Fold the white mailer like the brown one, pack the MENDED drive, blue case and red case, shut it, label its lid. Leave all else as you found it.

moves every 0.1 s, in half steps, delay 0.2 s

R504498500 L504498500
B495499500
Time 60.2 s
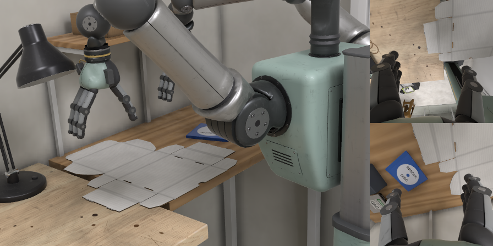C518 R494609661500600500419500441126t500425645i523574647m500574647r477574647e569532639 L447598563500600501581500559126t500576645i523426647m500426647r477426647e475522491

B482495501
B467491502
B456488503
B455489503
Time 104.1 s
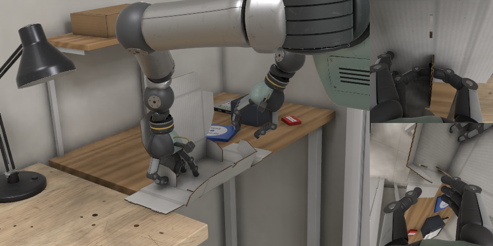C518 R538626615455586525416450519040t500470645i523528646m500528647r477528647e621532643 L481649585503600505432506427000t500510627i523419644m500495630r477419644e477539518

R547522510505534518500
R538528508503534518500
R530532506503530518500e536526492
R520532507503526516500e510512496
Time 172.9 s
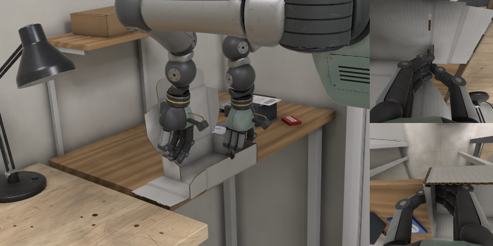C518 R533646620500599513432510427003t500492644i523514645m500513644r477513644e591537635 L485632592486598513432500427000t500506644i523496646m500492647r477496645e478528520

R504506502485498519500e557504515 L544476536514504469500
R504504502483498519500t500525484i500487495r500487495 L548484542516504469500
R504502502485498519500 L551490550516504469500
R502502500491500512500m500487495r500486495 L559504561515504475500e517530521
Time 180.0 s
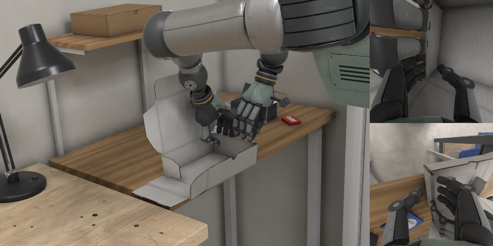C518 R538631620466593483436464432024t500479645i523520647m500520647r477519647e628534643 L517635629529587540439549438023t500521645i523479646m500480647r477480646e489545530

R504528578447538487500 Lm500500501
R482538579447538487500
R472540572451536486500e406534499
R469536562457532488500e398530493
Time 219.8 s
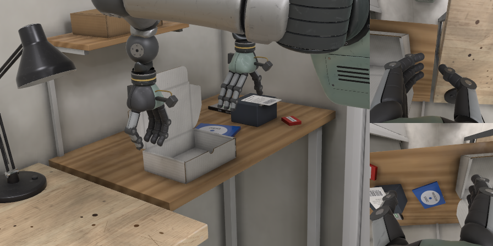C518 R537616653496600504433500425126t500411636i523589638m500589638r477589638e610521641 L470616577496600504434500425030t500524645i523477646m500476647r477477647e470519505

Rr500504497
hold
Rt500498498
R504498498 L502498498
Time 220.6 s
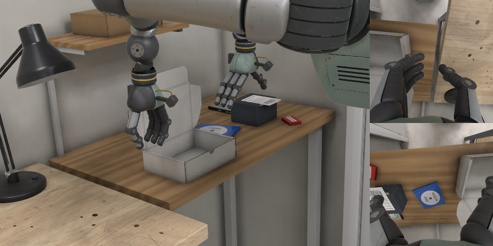C518 R538616653496600503434500425126t500398625i523602629m500602629r477602629e610522641 L470616577496600504434500424030t500524645i523477646m500476647r477477647e470519505

R518498499500504500500 L512498505500504500500 B502499507
R520498499 L512498507500504500500 B503498509
R524498499500504500500e514494501 L512500507500504500500 B503498510
R528498499500504500500 L514498509500504500500 B504498510
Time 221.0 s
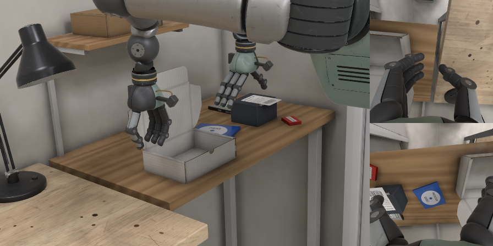C518 R538616653496600503433500426126t500398625i523602629m500602629r477602629e611522643 L470617577496600503434500425030t500524645i523477646m500476647r477477647e470519505

R530498498500506500500 L519498511500506500500 B504498512
R534498498500506498500 L519498511500506500500 B504498514
R534498498500506498500 L519500513500506500500 B504498515
R536498498500506500500 L521498515502506500500 B504498515
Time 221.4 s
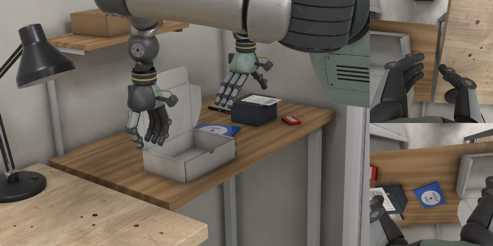C518 R538616653496600503433500426126t500398625i523602629m500602629r477602629e611521646 L470616578496600503434500425030t500524645i523477646m500476647r477477647e471519506

R540498498500506500500 L523498515502506500500 B505497516
R544498500500506500500 L525498517500506500500 B506497517
R544498500500508500500 L525498519500508500500 B506497518
R546498500500508500500 L527498519500508500500 B506497519
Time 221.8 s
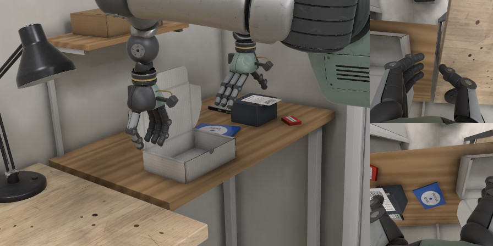C518 R538616653496600503433500425126t500398625i523602629m500602629r477602629e611521649 L470617577496600504434500425030t500524645i523477646m500476647r477477647e472519505

R548498500500508500500 L527500519500508500500 B506497520
R552498499502508500500 L529498519500508500500e515496527 B506496522
R552498497500508500500 L531498520500508500500 B507496522
R552498497500510500500 L531498520500508500500 B507496522
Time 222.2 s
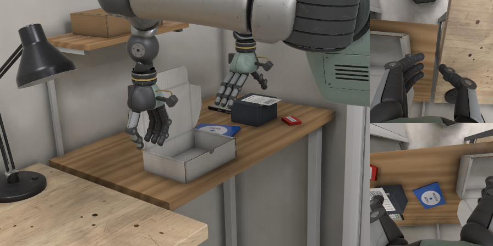C518 R538617653496600503433500426126t500398625i523602629m500602629r477602629e611522653 L470617578496600503434500425030t500524645i523477646m500476647r477477647e473519506

R554498501500510500500 L531500522500510500500 B507497522
R556498501500510500500 L531500522502510500500 B507496524
R558498499500510498500 L533498522502510500500 B508496524
R558498499500510498500 L533498522500510500500 B508496524
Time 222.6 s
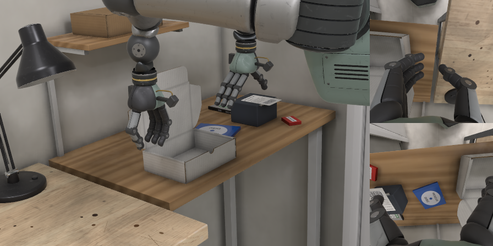C518 R538617653496600503433500426126t500398625i523602629m500602629r477602629e611524657 L470617578496600503434500425030t500524645i523477646m500476647r477477647e474519506

R558498499500510500500 L533498524500510500500 B507496525
R560498499500510500500 L533498524500510500500 B507496525
R560496499500508500500 L535498522500510500500 B508496525
R560496499500510500500 L537498524500510500500 B508496525
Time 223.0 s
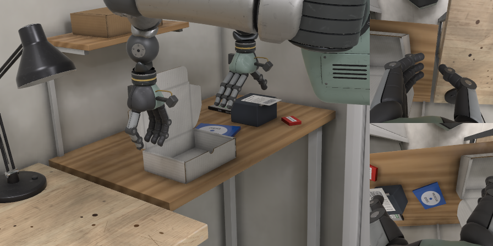C518 R538617653496600503433500426126t500398625i523602629m500602629r477602629e611526661 L470617578496600503434500425030t500524645i523477646m500476647r477477647e475519506

R558498501500510500500 L533500524500510500500 B508496525
R560500501500510500500 L533500524500510500500 B508496525
R560500499500510500500 L533498522502510500500 B508496524
R560500497500510500500 L535498524502510500500e515496527 B507496525
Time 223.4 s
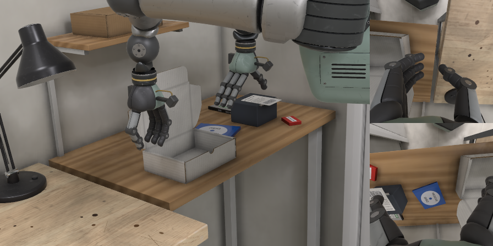C518 R538616653496600503433500426126t500398625i523602629m500602629r477602629e611529663 L470617577496600503434500425030t500524645i523477646m500476647r477477647e476519506

R560498499500510500500 L535498524500510500500 B507496525
R560496501500510498500 L533498522500508500500 B507496524
R558498501500510498500 L533498522500508500500 B508496523
R556498499502508500500e551496483 L531498522500510500500 B508496523
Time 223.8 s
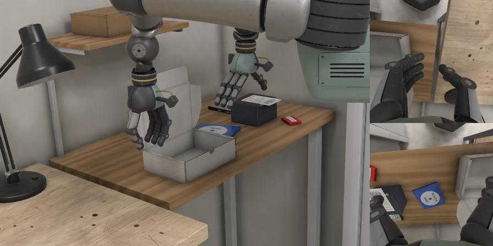C518 R538617653496600503433499426126t500398625i523602629m500602629r477602629e611531664 L470617577496600503434500425030t500524645i523477646m500476647r477477647e478519505

R552498499502508500500 L529498523500510500500 B507496523
R554498499500508500500 L529498521502508500500 B506496523
R552496499500510500500 L533498520502508500500 B506496522
R552498499500510500500 L533498520500508500500 B507497521
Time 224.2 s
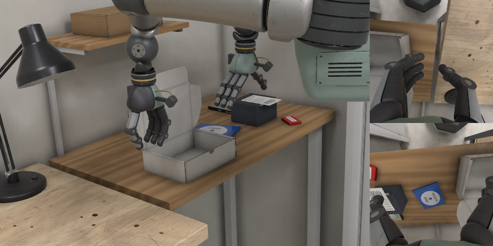C518 R538617653496600504433500426126t500398625i523602629m500602629r477602629e610532664 L469617577496600503434500425030t500524645i523477646m500476647r477477647e479519506

R548498502500508500500 L529498521500508500500 B507497519
R546498502500506500500 L523500517500508500500 B506497519
R546498500500506500500 L525500517500508500500 B505497519
R542498498500508500500 L525498517500508502500 B505497518
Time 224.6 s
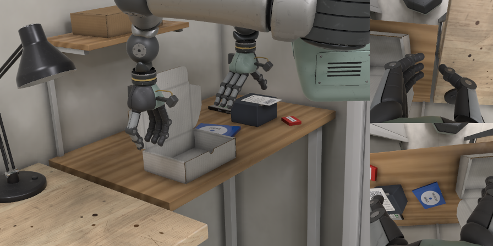C518 R538616653496600504433500426126t500398625i523602629m500602629r477602629e610532663 L470616577496600504434500425030t500524645i523477646m500476647r477477647e479519505

R540498498500508500500 L525496515500506502500 B505497516
R538498500500506500500 L523498513500506500500 B505497515
R536498500500506500500e531502480 L521500513500506500500 B505498514
R532498498e525506483 L519498513500506500500 B504498513
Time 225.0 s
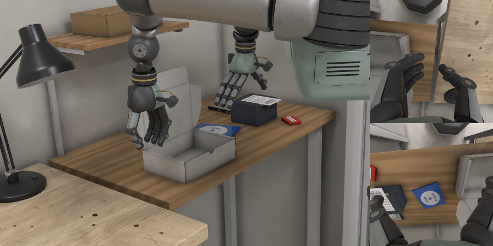C518 R538616653496600503433500426126t500398625i523602629m500602629r477602629e611531661 L470616577496600503434500425030t500524645i523477646m500476647r477477647e480519506

R528498499500504500500e527504483 L516498509502504500500 B503498512
R528498499500504500500e521502485 L516498509502504500500 B503498511
R526498499500504500500 L516498507500504500500 B503498510
R522498499500504500500 L512498507 B503499508
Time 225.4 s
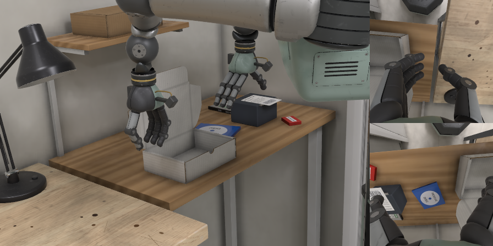C518 R538616653496600503433500426126t500398625i523602629m500602629r477602629e611532659 L470617577496600504434500425030t500524645i523477646m500476647r477477647e481520505

R518500499 L510500505500502500500 B502499507
R514498499500502500500 L508498504 B502499505
R512498497 L508498502500502500500 B501499504
R510498498 L508498502 B501499503
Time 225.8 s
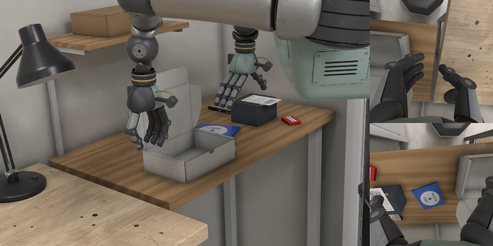C518 R538617653496600503433500425126t500398625i523602629m500602629r477602629e611532658 L469617577496600503434500424030t500524645i523477646m500476647r477477647e481520505

hold
R504498500
L502498498
R502498498502502500500
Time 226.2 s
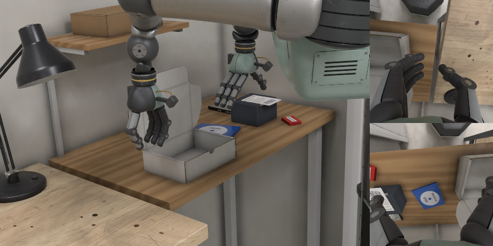C518 R538617653496600503434500425126t500398625i523602629m500602629r477602629e611532657 L470617577496600503434500424030t500524645i523477646m500476647r477477647e481520506

hold
R502498496500500500500
hold
hold
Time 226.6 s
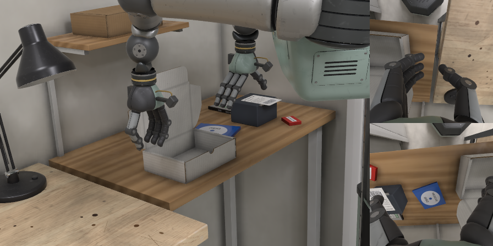C518 R538617653496600504433500426126t500398625i523602629m500602629r477602629e611531657 L470617577496600503434500424030t500524645i523477646m500476647r477477647e481520506

R503502550t500501501i500499501m500499501r500499501e494462504 Le502502504
R503508602498502498500t500504504i500495503m500495503r500495503e485428511
R504510622t500508507i500491505m500491505r500491505e469418516
R502510626500502498500t500511509i500488507m500488507r500488507e461444520
R502510622500502500500t500506505i500499500m500499500r500499500e459484522
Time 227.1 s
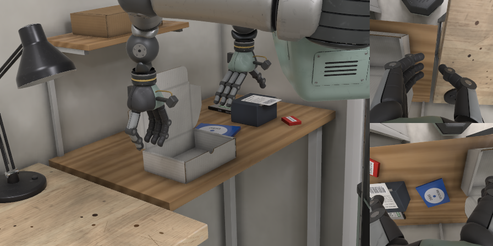C518 R538618663497600503433500426126t500398626i523601630m500601630r477601630e610524658 L470617577496600503434500424030t500524645i523477646m500476647r477477647e481520506

R504508624500504500500t500506504i500497502m500497502r500497502e457502524
R506508624t500499500e449508527
R504508620500502498500t500502502i500495504m500495504r500495504e443512529
R502510620500502498500t500503502i500495503m500495503e431514531
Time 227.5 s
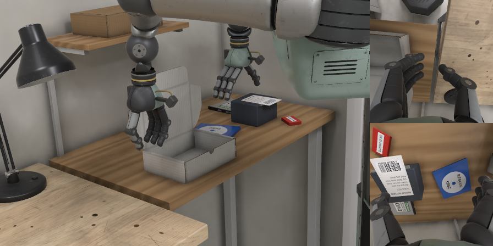C518 R538620691498600501431500427126t500407633i523593634m500593634r477593634e601517663 L470617577496600503434500424030t500524645i523477646m500476647r477477647e481520506

R502510620t500505504i500496503m500496503r500496503e420522532
R504510612500502498500t500510506i500494503m500494503r500494503e413532530
R503508600500504498500t500499500i500499501m500499501r500498501
R503514590t500501501
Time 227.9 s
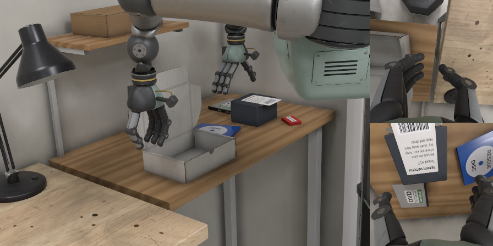C518 R538623718499600500431499428126t500409635i523588637m500588637r477588638e587520669 L470617577496600503434500424030t500524645i523477646m500476647r477477647e481520505

R505526568t500506504i500497502m500497502r500496502
R505532556t500501500i500501500m500501500r500501500
R504532548t500499500i500501500
R502518532t500497498i500502499m500502499
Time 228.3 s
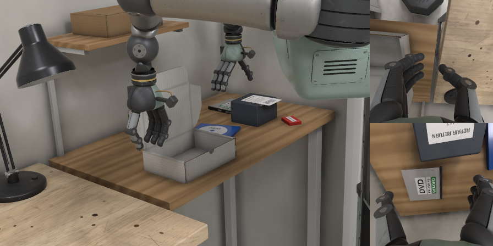C518 R537627737500600499430499429126t500412637i523586639m500586639r477586639e567527673 L470617577496600503434500424030t500524645i523477646m500476647r477477647e481520505

R501506514r500501499
R504498502
hold
hold
